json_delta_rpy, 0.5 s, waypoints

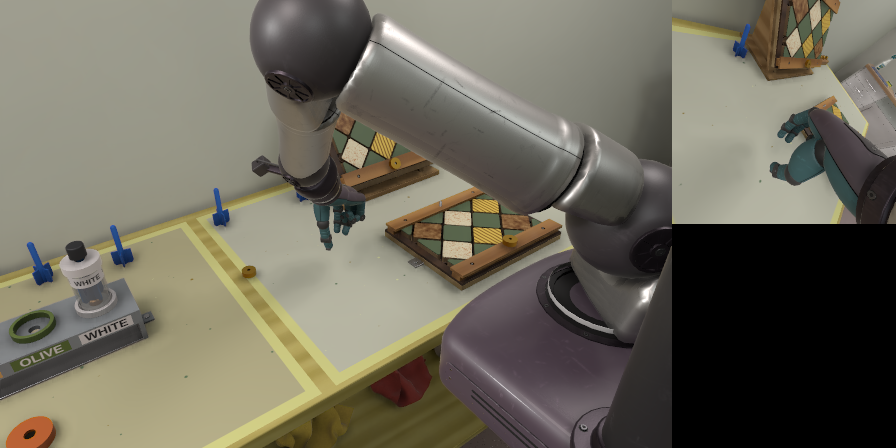R 542 43 83, 0 0 -100, 50 -86 0, 40, tips 14 19 125, 24 74 126, 6 74 125, -10 40 66, -21 39 60. Base. Camera -134 464 610, 72 -45 -53, -55 -83 -4

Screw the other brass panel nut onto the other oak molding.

{"arm": {"position": {"x": 79.0, "y": 133.3, "z": -16.2}, "rotation": {"roll": -0.1, "pitch": -0.2, "yaw": 24.7}, "grip": 0.41, "thumb": {"thumb_x": 0.2, "thumb_y": 0.1, "thumb_z": 0.0}, "index": {"index_x": -0.4, "index_y": 0.2, "index_z": 0.1}, "middle": {"middle_x": 0.0, "middle_y": -0.1, "middle_z": 0.0}, "ring": {"ring_x": 0.0, "ring_y": 0.0, "ring_z": -0.3}, "little": {"little_x": 0.2, "little_y": 0.1, "little_z": 0.0}}, "base": {"forward": -0.2, "left": -0.1, "turn_left": 0.0}}
